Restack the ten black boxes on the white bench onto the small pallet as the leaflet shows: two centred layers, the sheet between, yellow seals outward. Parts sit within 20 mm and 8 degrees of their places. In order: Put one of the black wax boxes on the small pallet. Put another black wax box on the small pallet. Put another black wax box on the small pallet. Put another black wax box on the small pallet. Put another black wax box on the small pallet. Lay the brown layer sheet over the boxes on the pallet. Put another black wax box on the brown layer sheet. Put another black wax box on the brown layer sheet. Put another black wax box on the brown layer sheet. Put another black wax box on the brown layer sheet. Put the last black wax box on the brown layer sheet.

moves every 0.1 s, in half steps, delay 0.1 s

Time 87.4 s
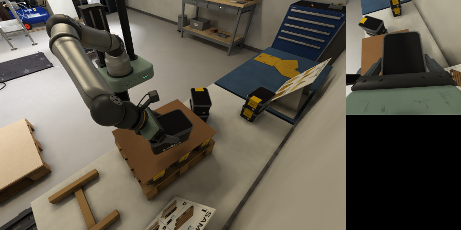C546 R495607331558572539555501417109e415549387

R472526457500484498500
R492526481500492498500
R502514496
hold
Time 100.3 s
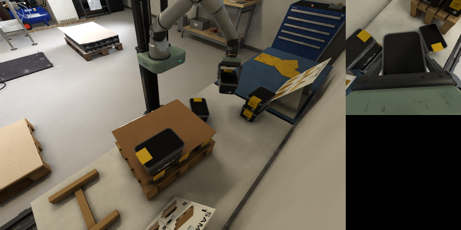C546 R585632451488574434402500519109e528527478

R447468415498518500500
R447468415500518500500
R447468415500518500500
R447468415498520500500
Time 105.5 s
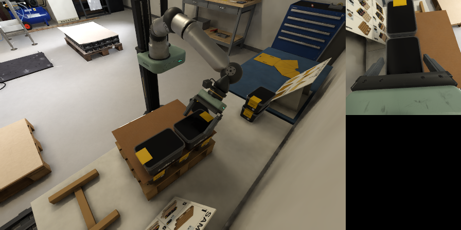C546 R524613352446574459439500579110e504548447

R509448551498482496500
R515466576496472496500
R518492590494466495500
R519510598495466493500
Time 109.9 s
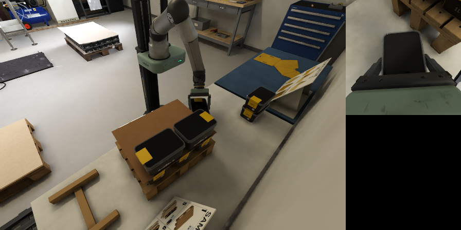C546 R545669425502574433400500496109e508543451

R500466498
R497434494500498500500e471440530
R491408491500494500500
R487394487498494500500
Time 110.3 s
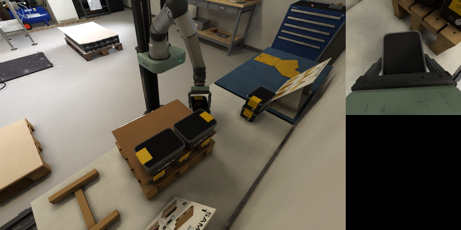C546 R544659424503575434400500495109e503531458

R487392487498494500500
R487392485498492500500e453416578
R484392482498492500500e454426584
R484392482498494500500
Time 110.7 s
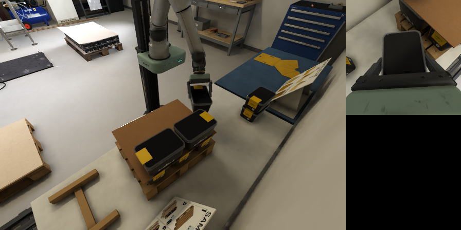C546 R541636421507575434401500489109e493512476

R486394481498492500500
R475408470498486500500
R460426454498480500500
R445448439498472500500
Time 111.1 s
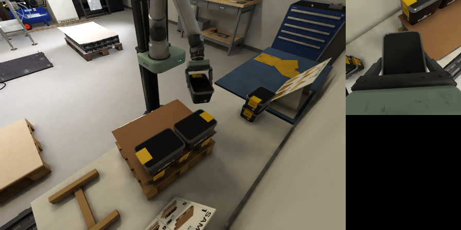C546 R536615415513575435402500480109e485501494

R436464430498468500500
R432474426498468500500
R432480430500468500500
R432492432500468500500
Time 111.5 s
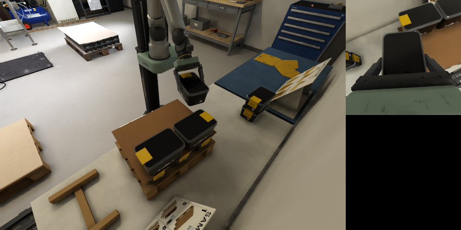C546 R521608398531575442412501453109e472502491

R439504438498470500500
R460516458498482500500
R484520482498492500500
R498512496
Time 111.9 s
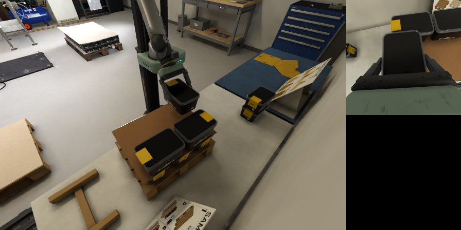C546 R511611389540575447420500440109e458509482

hold
hold
R500496502
R498500502
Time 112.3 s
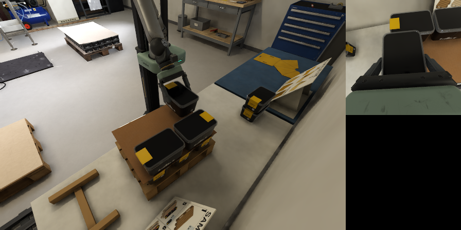C546 R511612388540575447420500440109e457509481

R500512502
R500526502
R500536502
R500538502
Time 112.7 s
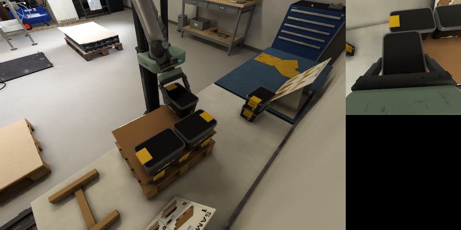C546 R511617388540575447420500440109e454513477

R500528502
R500518502
R500506502
hold
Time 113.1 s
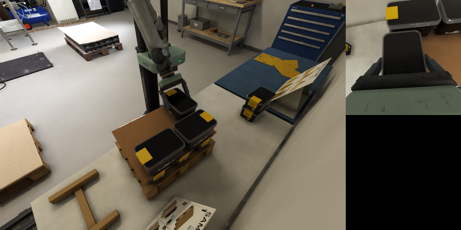C546 R511623389540574447420500440109e451516474

hold
hold
R500502500500500500510
hold
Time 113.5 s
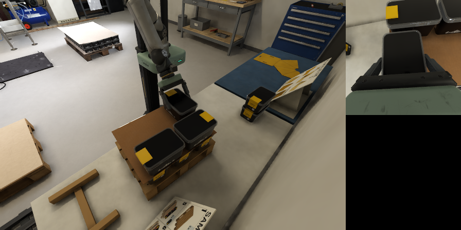C546 R511623388540574447420500440110e451517473

hold
R500500502
hold
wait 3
R500486500
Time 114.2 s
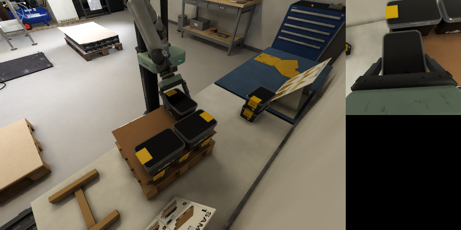C546 R511623388540574447420500440110e451517473

R500470500
R500454500
R506444501500498500500
R525442508500490500500
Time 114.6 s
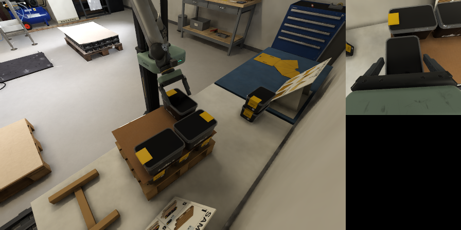C546 R512614389541574447421500439110e456510480

R549446516498482502500e539472532
R572466523496474502500e531486513
R590488530496466502500
R592502530496464502500
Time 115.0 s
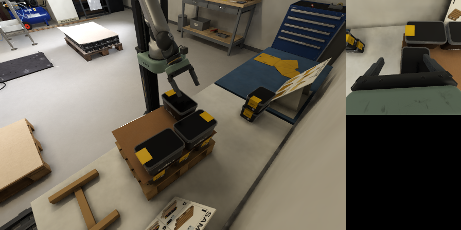C546 R527606394549574454434497425110e462507483

R591508532494464501500
R591510532494466501500
R592512530496466502500
R591512532496464500500
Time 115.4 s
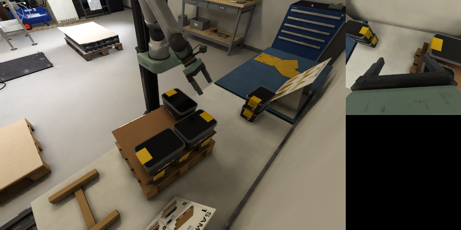C546 R550609402560573468460493409110e465511476

R589512532494464499500
R589514532494466499500
R591516532496466500500
R589516534496466498500
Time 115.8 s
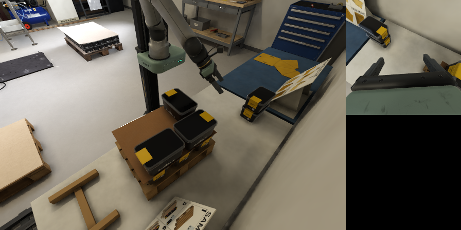C546 R568611408567572481483490402110e471517467

R587514534494466497500
R589514534494464497500
R591514534494466497500
R587514532496466498500
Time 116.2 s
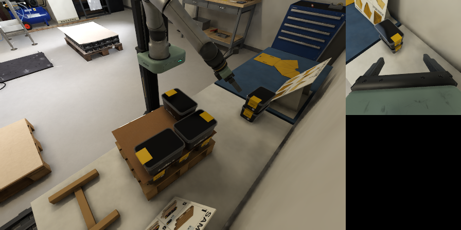C546 R590615417571570498512485402110e481526458

R587514534496466498500
R587514532496466498500e563544473
R587514534496466496500e564546478
R587516534496466496500
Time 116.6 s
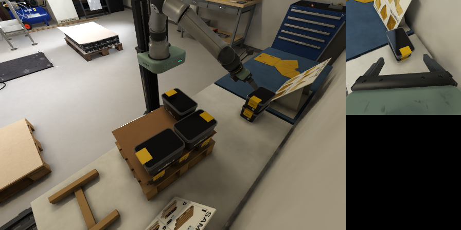C546 R610618424571569516538482409110e495536452

R585518534496464496500
R584526532496466496500
R578536529496470496500
R554542521498480496500
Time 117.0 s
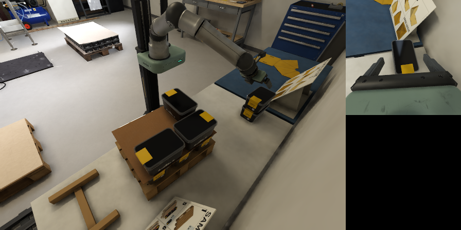C546 R626624430567568530557479421110e511550449

R527538512498488498500
R510526505
R504514500
R500506498
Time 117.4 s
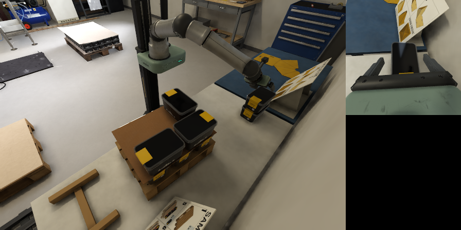C546 R630630432566567534561478424110e515557448

hold
hold
hold
R512516503
R522534506
